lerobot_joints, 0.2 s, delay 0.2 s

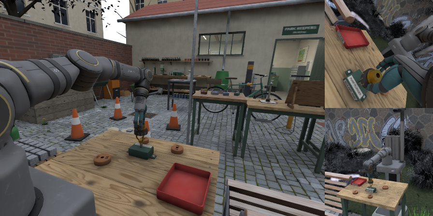R joints 160 -75 129 36 34 115 154, 523 5 134, 0 0 -100, -96 -27 0, 47, tips 13 9 104, 18 69 105, 3 69 105. Torso joints 582. Base. Camera 0 -298 361, 90 36 -25, 38 -92 2
{"j1.pos": 160.1, "j2.pos": -75.4, "j3.pos": 128.9, "j4.pos": 36.4, "j5.pos": 34.2, "j6.pos": 114.9, "j7.pos": 153.9, "grip.pos": 58, "thumb_x.pos": 12.8, "thumb_y.pos": 9.4, "thumb_z.pos": 104.4, "index_x.pos": 18.3, "index_y.pos": 69.0, "index_z.pos": 105.4, "middle_x.pos": 3.0, "middle_y.pos": 68.7, "middle_z.pos": 105.0, "t1.pos": 582.2, "forward.pos": 0.0, "left.pos": 0.0, "turn_left.pos": 0.0}

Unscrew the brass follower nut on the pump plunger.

{"j1.pos": 163.7, "j2.pos": -73.1, "j3.pos": 138.0, "j4.pos": 35.5, "j5.pos": 29.9, "j6.pos": 114.9, "j7.pos": 161.7, "grip.pos": 58, "thumb_x.pos": 12.8, "thumb_y.pos": 9.7, "thumb_z.pos": 104.4, "index_x.pos": 18.3, "index_y.pos": 69.2, "index_z.pos": 105.4, "middle_x.pos": 3.1, "middle_y.pos": 68.3, "middle_z.pos": 105.0, "t1.pos": 580.6, "forward.pos": 0.2, "left.pos": -0.1, "turn_left.pos": 0.0}
